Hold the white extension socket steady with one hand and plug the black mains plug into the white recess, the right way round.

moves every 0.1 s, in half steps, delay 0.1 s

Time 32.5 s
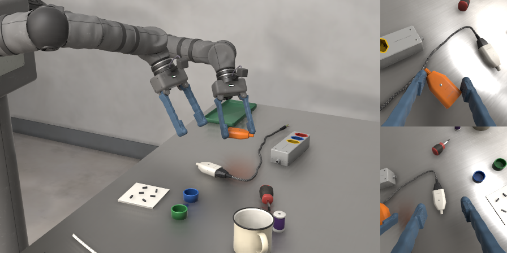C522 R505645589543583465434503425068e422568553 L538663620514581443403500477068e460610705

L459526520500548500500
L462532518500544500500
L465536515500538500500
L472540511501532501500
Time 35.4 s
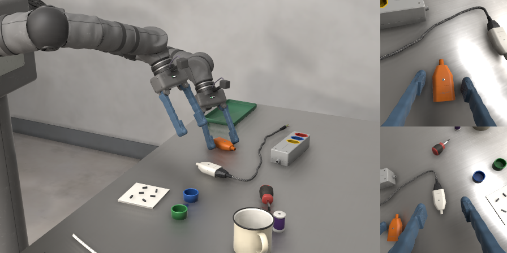C522 R505645589543583465434503425068e422568553 L529674627532581450416500446070e452619722

hold
L500502500500498500460
L500500500500500500460
L500500500500500500460
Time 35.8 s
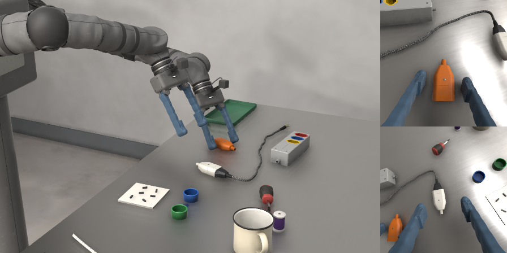C522 R505645589543583465434503425068e422568553 L529674627534581452418500443070e452620722

hold
hold
L500500500500500500460
L500500500500500500490
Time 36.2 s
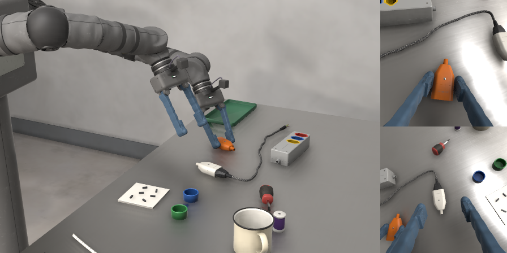C522 R505645589543583465434503425068e422568553 L529674627534581452418500443039e452620722

L500500500500500500490
L500500500500500500490
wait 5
L509484498501510501500
L520470495501520501500
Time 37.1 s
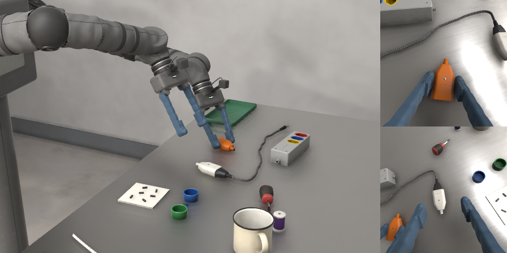C522 R505645589543583465434503425068e422568553 L530674627533581451417500444039e452619722

L533464495501532501500
L539474492499538501500
L543486491499542501500
L543498491499540499500
